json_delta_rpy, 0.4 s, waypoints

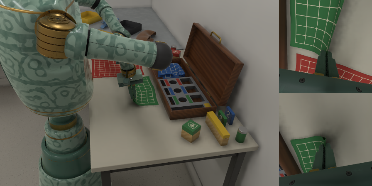R 331 6 853, 15 -2 -99, -98 10 -15, 3. L 358 227 853, 16 -1 -99, -98 9 -16, 3. Base. Camera 103 -958 1537, 21 80 -56, 97 -25 1

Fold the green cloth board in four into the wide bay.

{"right": {"position": {"x": -34.6, "y": 2.0, "z": -27.7}, "rotation": {"roll": -0.2, "pitch": -1.8, "yaw": -0.1}, "grip": 0.05}, "left": {"position": {"x": -34.5, "y": 2.3, "z": -27.7}, "rotation": {"roll": -0.3, "pitch": -1.9, "yaw": -0.3}, "grip": 0.05}}
